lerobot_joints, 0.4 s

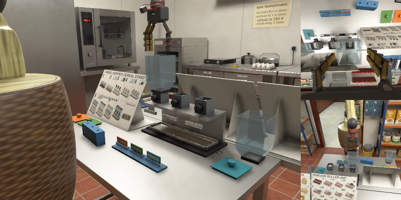R joints 3 25 33 59 0 62 12, 732 -36 398, 0 0 -100, 26 97 0, 110. Torso joints 395. Base. Camera -208 -598 435, 81 53 -24, 54 -84 -2
{"j1.pos": 3.0, "j2.pos": 25.2, "j3.pos": 32.7, "j4.pos": 59.2, "j5.pos": 0.1, "j6.pos": 62.3, "j7.pos": 11.9, "grip.pos": 83, "t1.pos": 394.5, "forward.pos": 0.0, "left.pos": 0.0, "turn_left.pos": 0.0}

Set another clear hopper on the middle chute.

{"j1.pos": -3.8, "j2.pos": 19.7, "j3.pos": 35.3, "j4.pos": 65.1, "j5.pos": 0.0, "j6.pos": 59.4, "j7.pos": 20.4, "grip.pos": 91, "t1.pos": 394.4, "forward.pos": 0.0, "left.pos": -0.1, "turn_left.pos": 0.0}
